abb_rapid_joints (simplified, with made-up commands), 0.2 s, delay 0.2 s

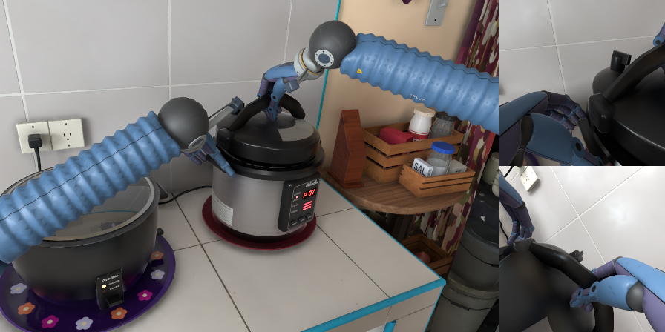R joints 133 28 -100 83 -89 61 -155, 868 -46 1238, 24 -6 -97, 84 52 17, 0, tips 15 49 142, 19 58 140, 5 54 139, -11 56 136. L joints 105 42 -70 105 63 -78 101, 815 95 1150, 26 -56 -79, -90 -43 0, 88, tips 15 12 142, 23 -93 142, 6 -89 142, -10 -89 138. Torso joints 233. Camera 40 225 1565, 85 -22 -47, -21 -97 8
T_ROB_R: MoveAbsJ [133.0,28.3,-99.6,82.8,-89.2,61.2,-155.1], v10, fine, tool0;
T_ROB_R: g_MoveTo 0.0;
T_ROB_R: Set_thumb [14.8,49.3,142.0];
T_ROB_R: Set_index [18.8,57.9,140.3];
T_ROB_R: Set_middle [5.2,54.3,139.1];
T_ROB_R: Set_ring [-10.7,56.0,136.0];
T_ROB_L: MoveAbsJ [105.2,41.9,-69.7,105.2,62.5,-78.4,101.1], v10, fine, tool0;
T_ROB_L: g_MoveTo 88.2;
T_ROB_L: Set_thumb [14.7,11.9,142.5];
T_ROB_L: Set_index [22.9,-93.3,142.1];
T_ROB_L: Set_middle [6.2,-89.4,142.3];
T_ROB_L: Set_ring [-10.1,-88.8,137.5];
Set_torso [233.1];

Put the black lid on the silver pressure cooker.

T_ROB_R: MoveAbsJ [133.1,28.4,-99.6,83.1,-89.5,61.0,-154.8], v20, fine, tool0;
T_ROB_R: Set_thumb [22.4,85.3,128.7];
T_ROB_R: Set_index [18.8,33.4,130.0];
T_ROB_R: Set_middle [5.5,49.4,137.1];
T_ROB_R: Set_ring [-10.6,54.0,135.4];
T_ROB_L: MoveAbsJ [105.2,41.9,-69.8,105.3,62.6,-78.4,101.1], v10, fine, tool0;
T_ROB_L: g_MoveTo 74.3;
T_ROB_L: Set_thumb [14.7,10.6,141.7];
T_ROB_L: Set_index [23.1,-88.0,142.1];
T_ROB_L: Set_middle [5.7,-90.3,142.2];
T_ROB_L: Set_ring [-10.1,-80.5,137.6];
